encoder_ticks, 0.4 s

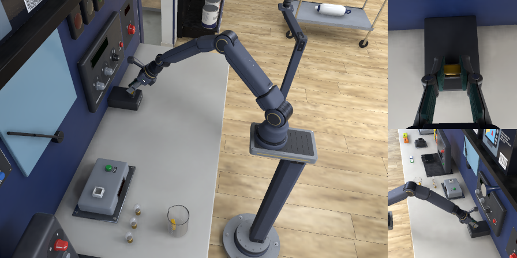R joints 28 48 11 80 26 15 -46, 736 -182 94, 66 0 -75, -1 -100 0, 21. Camera 349 865 1008, 6 -68 -73, -99 -14 6
2365,2597,2178,2963,2344,2214,1526,21

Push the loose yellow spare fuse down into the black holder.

2365,2600,2178,2962,2344,2213,1525,32
